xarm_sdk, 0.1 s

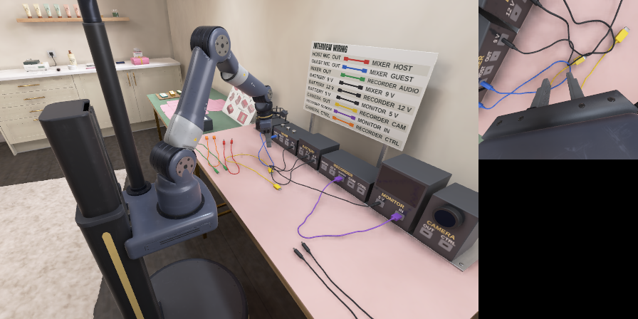R 517 152 938, 15 -10 -98, -57 -82 0, 35. Base. Camera -42 -670 1429, 38 77 -51, 89 -45 -1
arm.set_servo_cartesian([516.9, 152.3, 938.3, -179.8, -10.3, -34.5])
arm.set_gripper_position(267)
base.move(0.0, 0.0, 0.0)

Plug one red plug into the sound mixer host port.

arm.set_servo_cartesian([514.7, 143.5, 930.6, -179.7, -13.1, -49.0])
